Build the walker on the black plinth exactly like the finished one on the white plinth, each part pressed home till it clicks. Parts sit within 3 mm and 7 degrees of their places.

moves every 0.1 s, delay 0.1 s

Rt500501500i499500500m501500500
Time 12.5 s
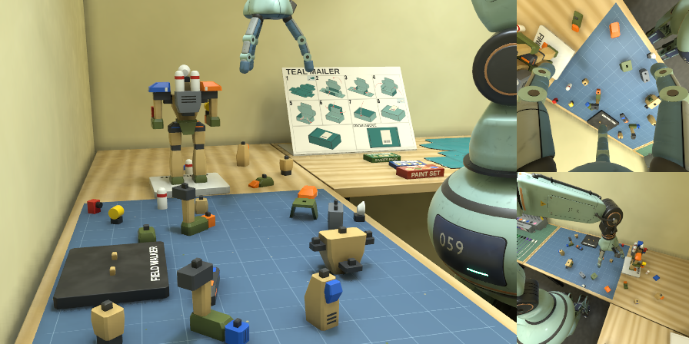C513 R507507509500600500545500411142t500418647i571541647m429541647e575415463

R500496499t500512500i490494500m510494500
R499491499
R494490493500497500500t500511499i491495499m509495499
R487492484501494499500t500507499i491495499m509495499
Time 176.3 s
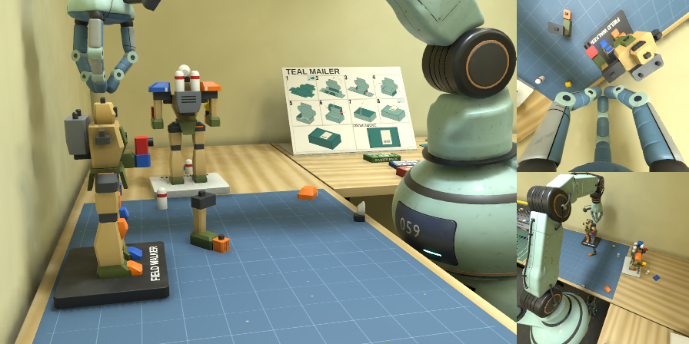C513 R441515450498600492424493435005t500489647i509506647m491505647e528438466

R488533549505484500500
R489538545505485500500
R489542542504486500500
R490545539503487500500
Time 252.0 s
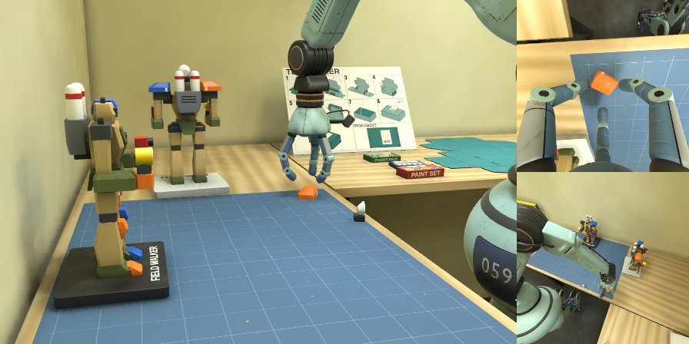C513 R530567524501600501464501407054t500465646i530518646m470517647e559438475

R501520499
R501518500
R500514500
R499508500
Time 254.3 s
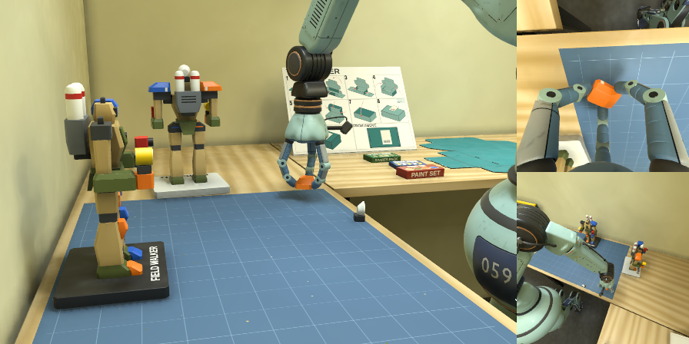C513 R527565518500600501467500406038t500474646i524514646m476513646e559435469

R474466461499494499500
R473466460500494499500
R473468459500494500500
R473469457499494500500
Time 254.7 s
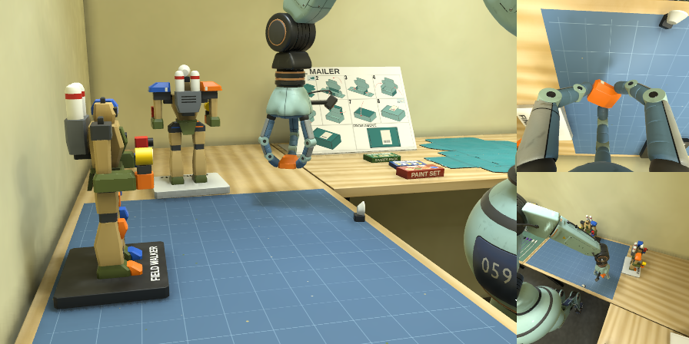C513 R513548498500600501476501403038t500474646i524514646m476513646e561428454

R473470458499494500500
R472471457499494500500
R472472457499494500500
R472473457499494500500
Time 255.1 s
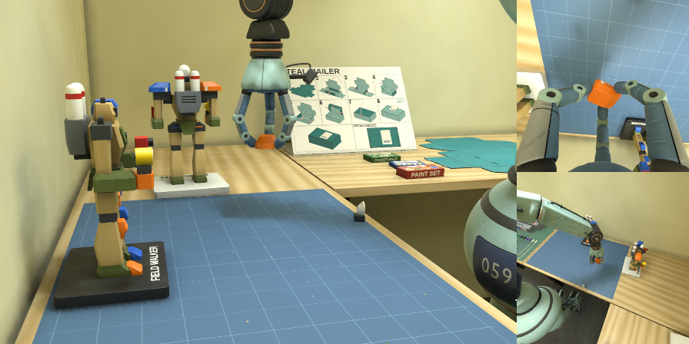C513 R501535480501600500485501401038t500474646i524514646m476513646e563424443

R472474457499494501500
R472474456499494501500
R472474456500493500500
R471475456500493500500
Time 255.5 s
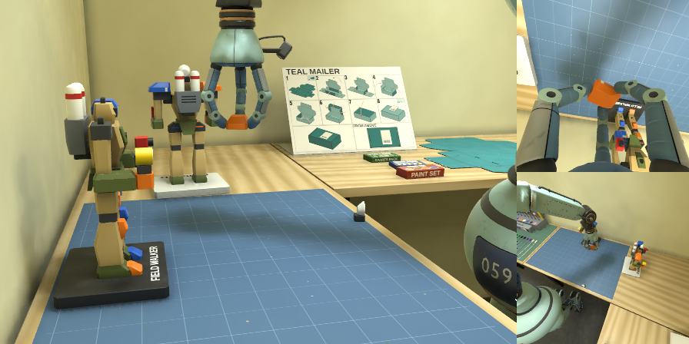C513 R490525463500600500494500400038t500474646i524514646m476513646e563424436

R470477455499493500500
R471478455499493500500
R471479454499494500500
R471480454499494500500
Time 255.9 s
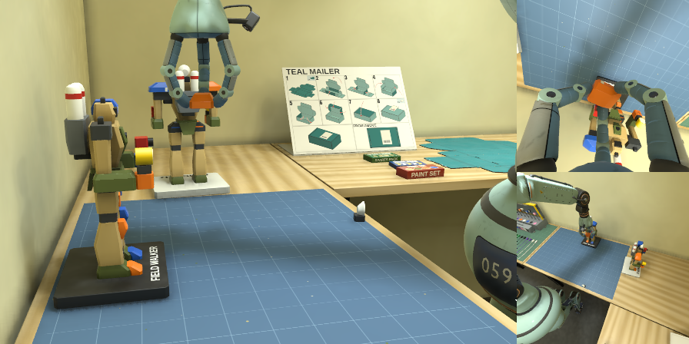C513 R475514441501600501505500400038t500474646i524514646m476513646e557427431

R470483454499493500500
R469485454499493501500
R470490454500493501500
R471495454500493500500
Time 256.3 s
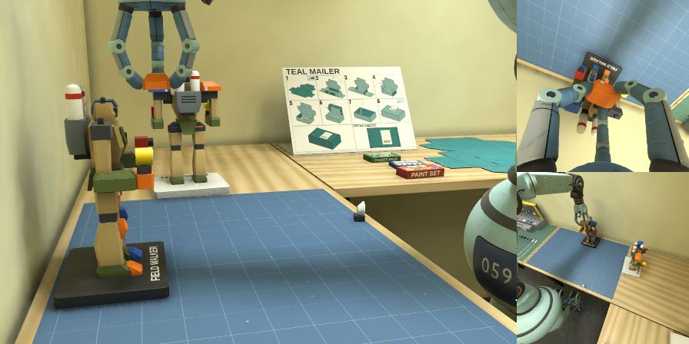C513 R463507423500600500514500401038t500474646i524514646m476513646e547436424

R475504461499495500500
R481513472499496501500
R489516485
R495514493
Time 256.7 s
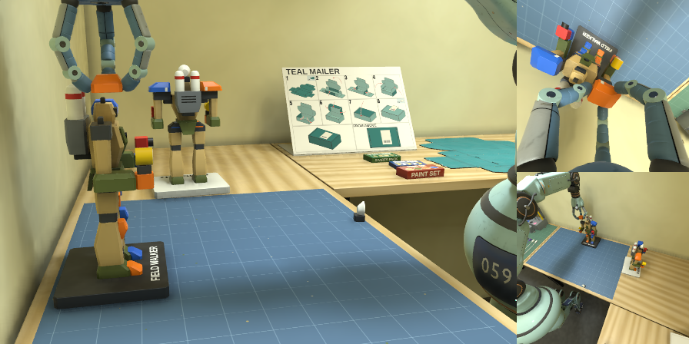C513 R453510408500600500522500402038t500474646i524514646m476513646e538446419

R499508499
R500502500
hold
R500500500
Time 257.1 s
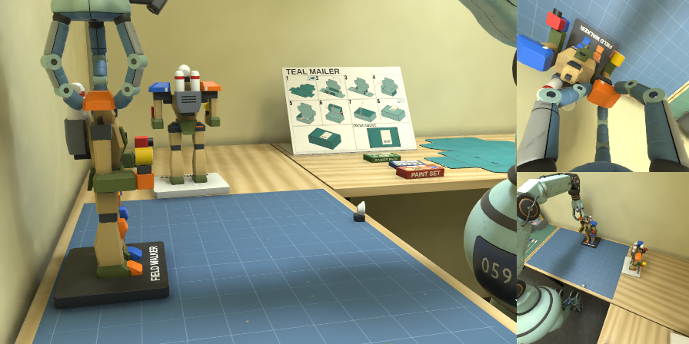C513 R452513407500600500522500402038t500474646i524514646m476513646e538447419

hold
R500502501
R500504502500499500500
R499505502
R499506501
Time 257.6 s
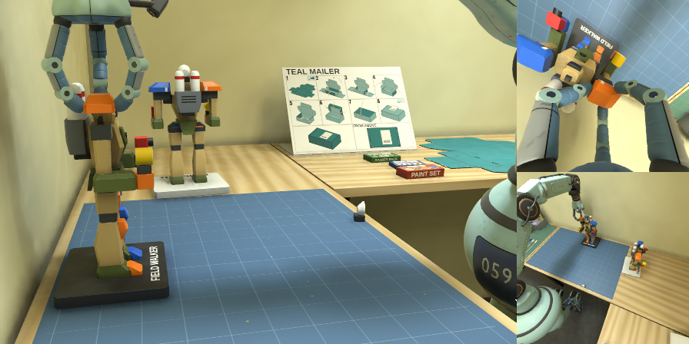C513 R452515408500600500523500403038t500474646i524514646m476513646e538447419

R500506500
R501506500
hold
hold
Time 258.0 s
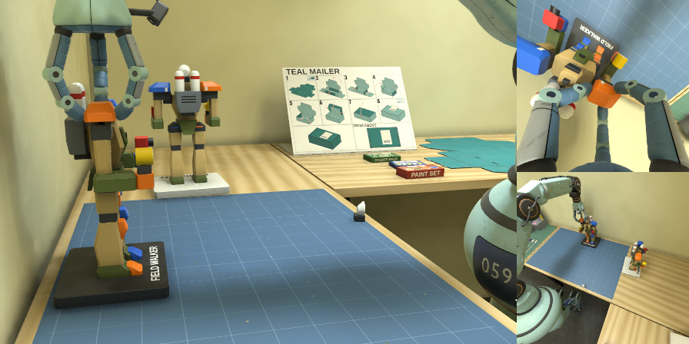C513 R452517408500600500523500403038t500474646i524514646m476513646e538447419

hold
Rt500504499i494497498m506497498
Rt500501500i499500500m501500500
Rt500498500i502501500m498501500
Rt500496500i503502500m497502500
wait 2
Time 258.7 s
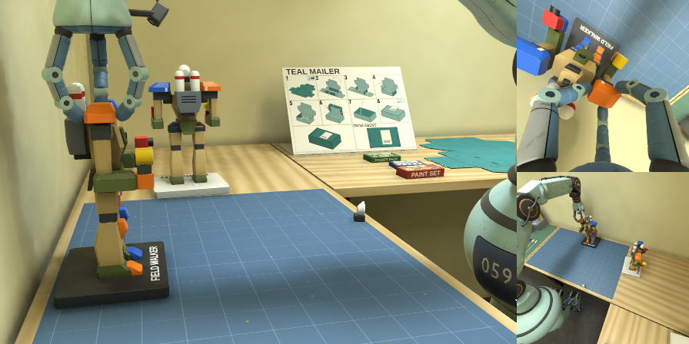C513 R452517408500600500523500403045t500470646i526516646m474515646e538447419

Rt500498500i501500500m499501500
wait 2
R500499500
Rt500499500
R500498500
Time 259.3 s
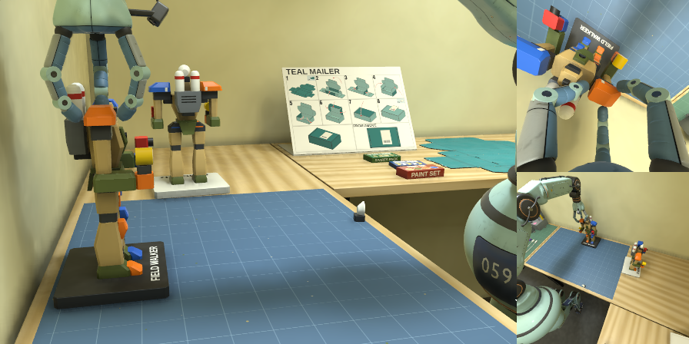C513 R452517408500600500523500403047t500468646i527516646m473516647e538447419

R500497500
R500493500
R500490500
R500489500
